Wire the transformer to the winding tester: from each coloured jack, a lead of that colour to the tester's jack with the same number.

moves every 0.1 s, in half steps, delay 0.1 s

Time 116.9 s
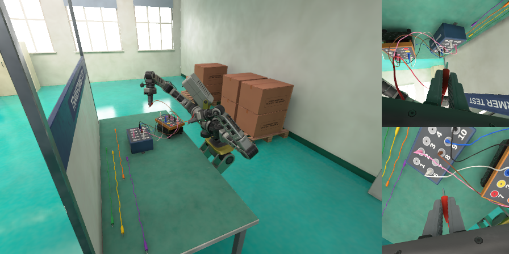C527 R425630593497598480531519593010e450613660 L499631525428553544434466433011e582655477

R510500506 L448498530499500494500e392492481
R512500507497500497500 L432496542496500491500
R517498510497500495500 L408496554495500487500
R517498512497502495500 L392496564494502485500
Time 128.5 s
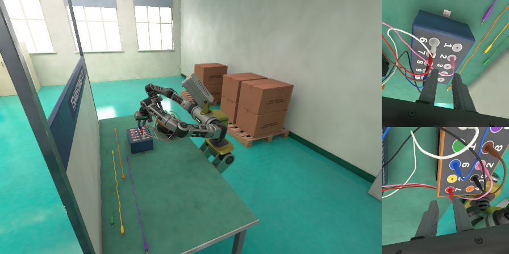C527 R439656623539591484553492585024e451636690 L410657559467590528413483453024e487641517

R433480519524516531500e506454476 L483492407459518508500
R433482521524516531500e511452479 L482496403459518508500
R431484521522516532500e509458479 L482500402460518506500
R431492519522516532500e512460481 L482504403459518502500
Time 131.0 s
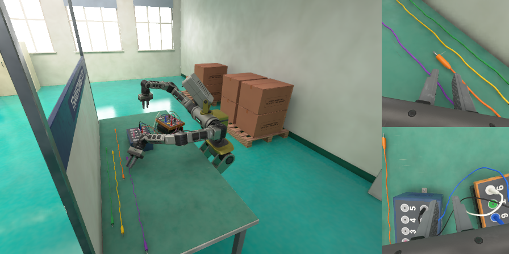C527 R404652633487598516577500563024e454618679 L400704499462557427411500546024e486657514

L488506470500496500500
L481510457500494500500
L479512448500494500500
L479518450500494500500
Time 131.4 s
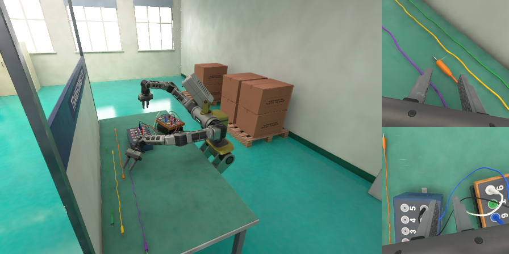C527 R404652633487598516577500563024e454618679 L398705494464557426410500545044e485659516

L483522457500496500500
L490524476500498500500
L496522491
L498520500
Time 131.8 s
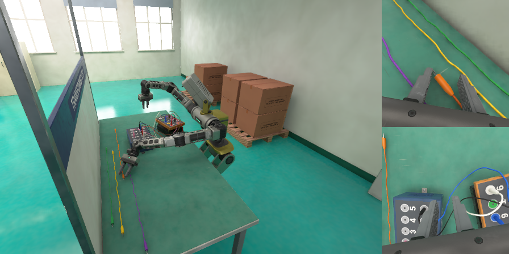C527 R404652633487598516577500563024e454618679 L394709484467557425409501541044e483665523

L500516500
hold
hold
hold
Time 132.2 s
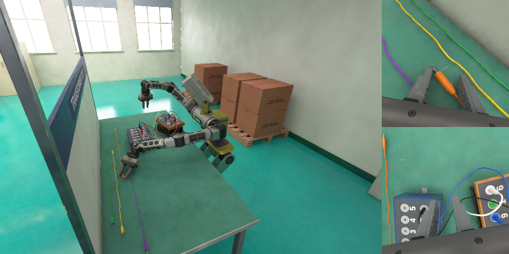C527 R405651633487598516577500563024e454618679 L394712484467557425409500541044e483667524

L500504500500500500460
L500504500500500500460
L500504500500500500460
hold
hold
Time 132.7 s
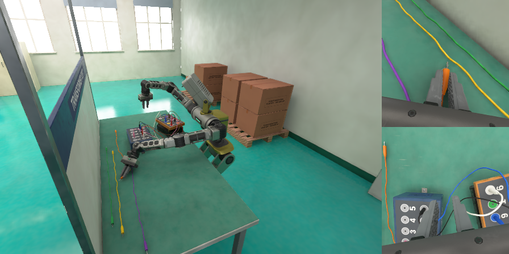C527 R404652633487598516577500563024e454618679 L393712484466557425409500541011e483667524

hold
R503498472499494502500 L517482494502498500500
R508496442499488504500 L538460488504496499500
R515492420499484504500e493480454 L566458475504494499500e542442403
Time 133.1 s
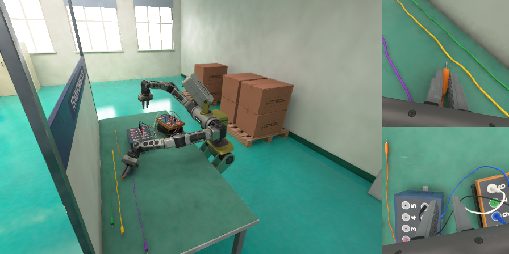C527 R405651630486598515576501565024e454618678 L396710483467557425408500540010e484666521

R515490412499484504500e495476448 L586474472504492499500
R515488403498482507500e493476440 L603486468504490499500
R518488390498478509500e493478430 L616488463504488499500
R520488382498476509500e496480419 L626488460503488497500
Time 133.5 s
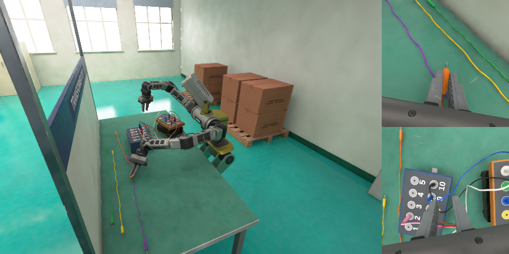C527 R408649610480597512566504575024e452613667 L414705478471559425406499535010e495655500

R520488380500476508500e499484412 L630488459503488497500
R520486380500478508500e504486408 L630488459504488499500
R520486380500478508500e507490405 L630488459504486499500
R520486380500476508500e513496402 L630490459502486500500
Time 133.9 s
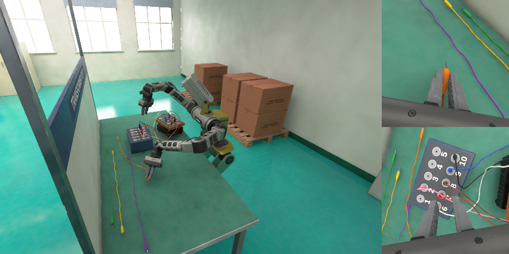C527 R412647587473596509554507584024e452609648 L438702470477561424404499529010e514650483

R520488380500476510500e520502400 L630490459502488500500
R520490380501476512500e528508396 L630488459501488498500
R521492379501476512500e533514393 L630488459501486498500
R519508384501474512500e533522401 L630490459502486500500
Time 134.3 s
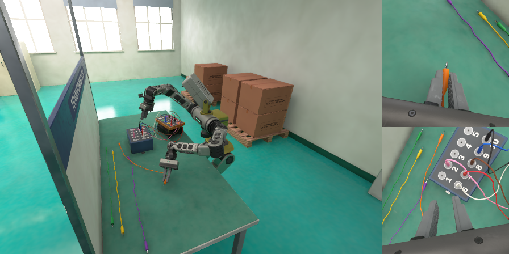C527 R417644558464593504536510593024e456610626 L469700461485563424402499519010e538649474

R517536393503470514500e527530417 L630490459502488500500
R513566412504470516500e509532446 L628490460501488498500
R509594438504472516500e491528480 L629488462501488498500
R504610466506474515500e480522501 L627488462502488500500
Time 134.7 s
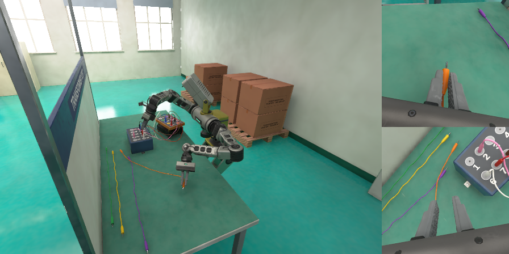C527 R420651539456590499517510598024e462616608 L493698453491564423401499511010e566654473

R501616487505476513500e472522513 L626488460500488500500
R501620498505478511500e470524514 L626490460500488498500
R500622502505478511500e475528506 L629490462500486498500
R500616502505480513500e481532497 L624490461500486500500
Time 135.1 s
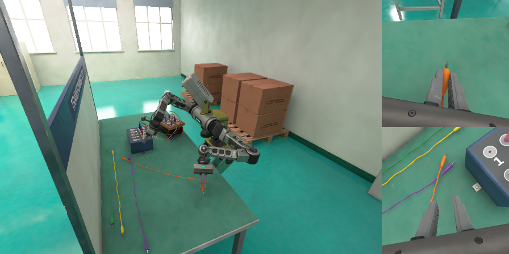C527 R421679534447585493496506600024e456621609 L523695444498564424400500502010e593666483

R500608502507482511500e487534489 L617492465500488500500
R500592500506484509500 L599492469500490498500
R500568500504488507500 L575494477
R500542500 L546496486498496499500
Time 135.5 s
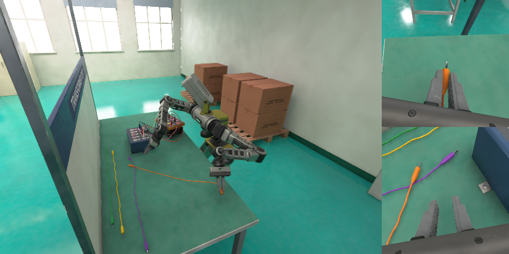C527 R421699534442581490484501599024e453628607 L544694438504565424400500495010e609675499

R500518500500498502500
L504500499
hold
hold
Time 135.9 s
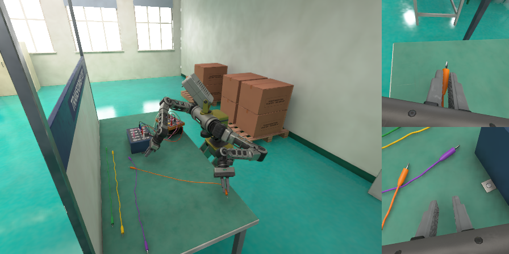C527 R421704534441580489481500598024e453631606 L550693436506564423400500493010e612676504

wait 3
R500496498
R499482480499494502500
R497466455499488504500
R497460422498480507500e513522470
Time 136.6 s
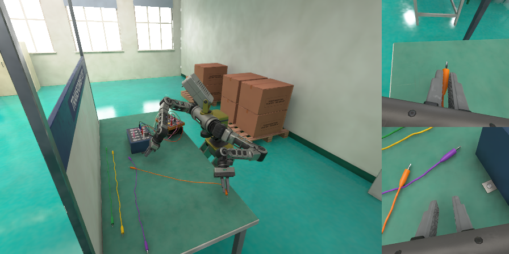C527 R421703533441580488480500598024e453630606 L550693436506564423400500493010e612676504

R496470400498476507500e519544454
R495500398496476509500e520566448
R496528408496476509500e522578447
R498540433498482509500e521572460
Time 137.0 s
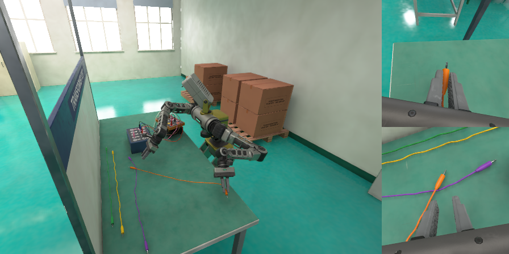C527 R420697514439576477465500594024e457639597 L550693436506564423400500493010e612676504

R498534457498488507500e516550473
R499518478e509526487
hold
hold
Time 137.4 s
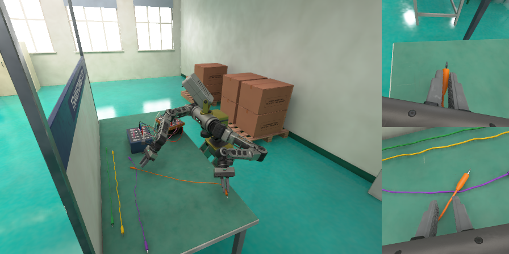C527 R419704504439573471456500590024e461650590 L550693436506564423400500493010e612676504

hold
R481504505499502502514 L496498501
R459508510499504504500 L494496501
R438514515499506504500 L492494502
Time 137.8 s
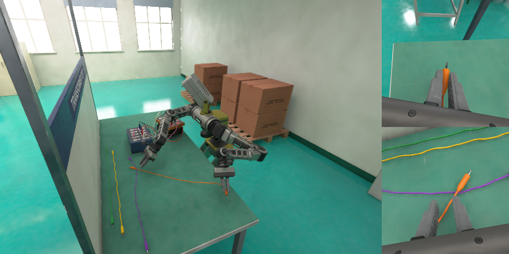C527 R418704504438573470456500590032e460651591 L550693436506564423400500493010e612676503

R430516517497506505500 L489490505
R442522514497506505500 L472484513
R461526510499504504500 L456480521
R482524502 L456482521
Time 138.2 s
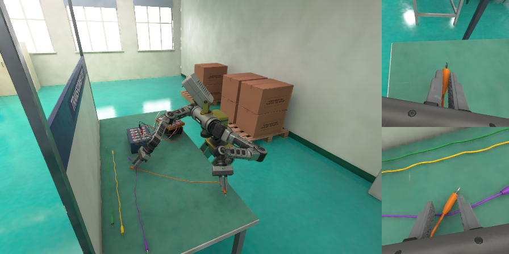C527 R405708507435570472461500592038e459656591 L547691438506564423400500493010e610675500

R494518500 L467488516
R500512500 L483496508
R500512500
hold
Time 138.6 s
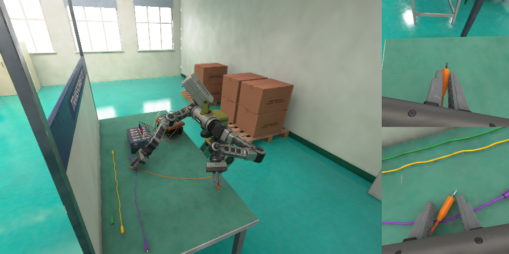C527 R402712507434570472461499592038e460660590 L540688441506564423400500493010e605671494

R500504500
hold
L500500500
R500504500500500500462
hold
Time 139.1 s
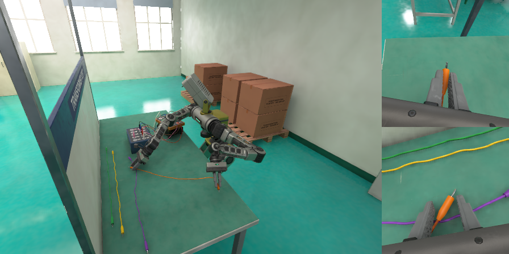C527 R402712507433569472461499592038e460660590 L540688441506564423400500493010e606672494

hold
hold
hold
hold
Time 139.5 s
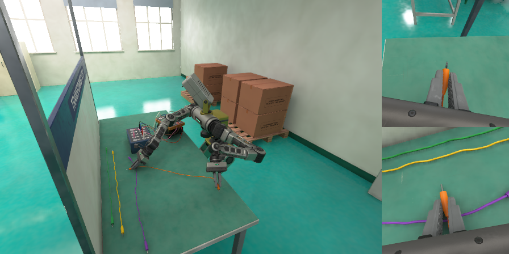C527 R403712507433569472461500592011e460660590 L540688441506564423400500493010e606672494

hold
hold
hold
hold
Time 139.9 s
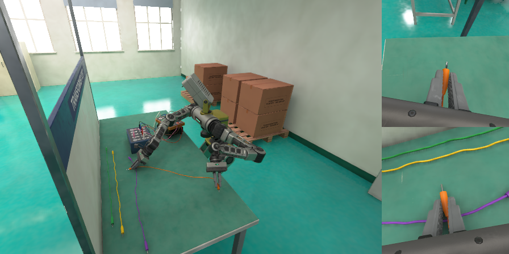C527 R403712507433569472461500592011e460660590 L540688441506564423400500493010e606672494

R497502503501502498520
hold
R502502500500500500500
R502500500
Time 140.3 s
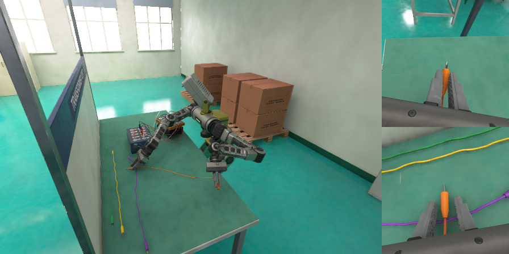C527 R402712508434570472461500592030e460660590 L540688441506564423400500493010e605672494

R502494500
R504488499
R512480505
R521476511
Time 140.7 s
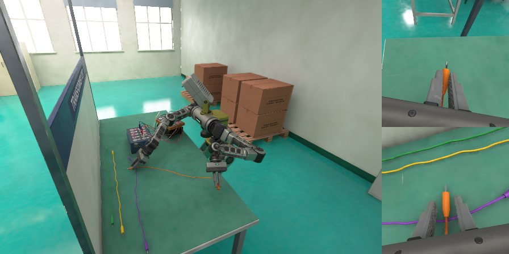C527 R403711507434569472461500592031e460659590 L540688441506564423400500493010e606672494

R518482508
hold
R500500500
hold
R498500500500500500494
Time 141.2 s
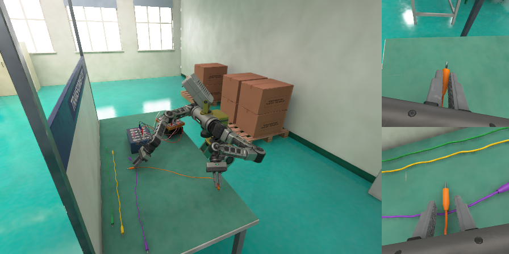C527 R406708509434569472461500592031e457654593 L540688441506564423400500493010e606672494

R482500494499500502500
R468504487498500507500
R475516490
R489524497
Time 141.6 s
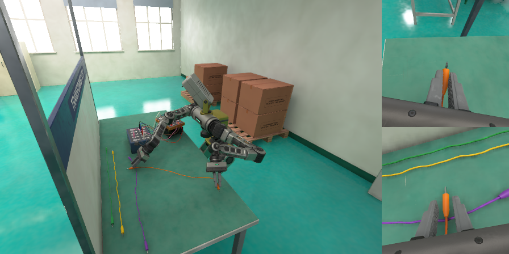C527 R402708508432568472461500592025e459657591 L540688441506564423400500493010e606672494

R498522499
R500516498
R500508500
hold
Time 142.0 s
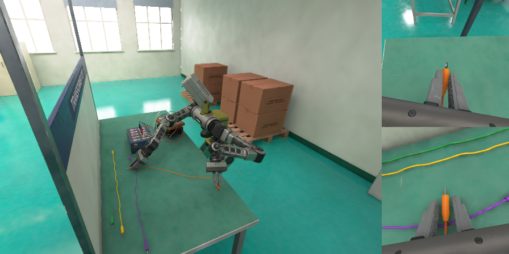C527 R401712507432567472461500592024e461661590 L540688441506564423400500493010e606672494

hold
hold
R500504500500502500475
hold
hold
